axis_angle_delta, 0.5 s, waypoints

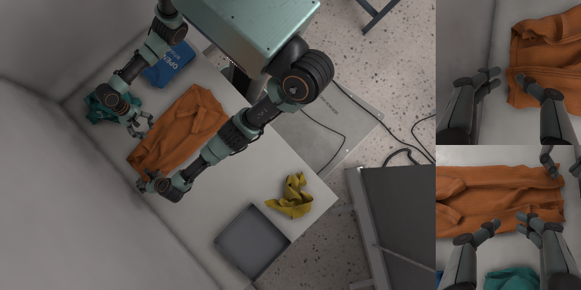R 440 -90 92, 1 55 -84, 100 -2 0, 24, tips 0 -21 146, 12 20 147, -12 20 146. L 588 37 46, 27 -54 -80, -94 2 -33, 25, tips 0 21 146, 12 -20 147, -12 -20 147. Base. Camera 383 246 1322, -8 -7 -99, -69 73 0

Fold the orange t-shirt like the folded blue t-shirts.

right position: -4.3 0.1 -0.4; rotation: 1.00 0.05 0.00 0.7; gripper: 2.4; thumb: 0.0 0.0 0.0; index: 0.0 0.1 0.0; middle: 0.0 0.0 0.0
left position: -6.0 2.1 4.3; rotation: -0.16 0.98 -0.12 6.2; gripper: 2.4; thumb: 0.0 0.0 0.0; index: 0.0 -0.1 0.0; middle: 0.0 0.0 0.0
